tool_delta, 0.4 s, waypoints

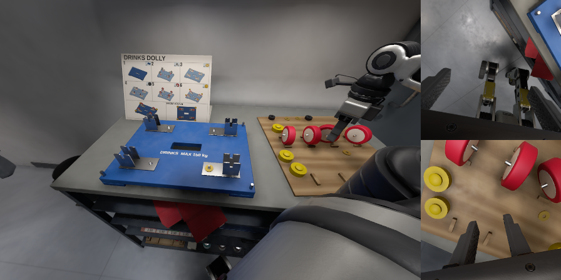R 389 280 339, 0 100 0, 78 0 63, 36. L -327 151 80, 0 100 0, 83 0 56, 110. Base. Head -34 42. Camera 1259, 0 67 74, 100 0 0

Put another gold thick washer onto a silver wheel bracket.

R442607549499500500501 L500500500 B500500500
